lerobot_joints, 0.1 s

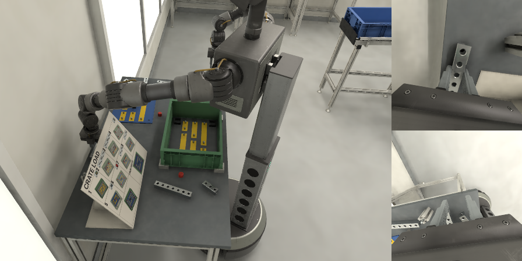R joints 96 69 -124 111 -62 -8 14, 390 -479 110, 0 0 -100, -91 -42 0, 41. L joints 79 28 -124 46 -53 18 50, 614 421 18, 0 0 -100, -92 -38 0, 25. Torso joints 874. Base. Camera -244 1081 1096, 31 -66 -68, -88 -47 5
{"right_j1.pos": 95.8, "right_j2.pos": 69.4, "right_j3.pos": -124.4, "right_j4.pos": 111.3, "right_j5.pos": -62.0, "right_j6.pos": -8.2, "right_j7.pos": 14.2, "right_grip.pos": 38, "left_j1.pos": 78.7, "left_j2.pos": 28.5, "left_j3.pos": -124.5, "left_j4.pos": 46.3, "left_j5.pos": -52.8, "left_j6.pos": 18.1, "left_j7.pos": 49.7, "left_grip.pos": 22, "t1.pos": 873.6, "forward.pos": 0.0, "left.pos": 0.0, "turn_left.pos": 0.0}

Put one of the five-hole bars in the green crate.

{"right_j1.pos": 95.8, "right_j2.pos": 69.4, "right_j3.pos": -124.4, "right_j4.pos": 111.3, "right_j5.pos": -62.0, "right_j6.pos": -8.3, "right_j7.pos": 14.2, "right_grip.pos": 38, "left_j1.pos": 79.1, "left_j2.pos": 28.9, "left_j3.pos": -124.3, "left_j4.pos": 47.0, "left_j5.pos": -53.1, "left_j6.pos": 17.8, "left_j7.pos": 49.7, "left_grip.pos": 0, "t1.pos": 873.6, "forward.pos": 0.0, "left.pos": 0.0, "turn_left.pos": 0.0}
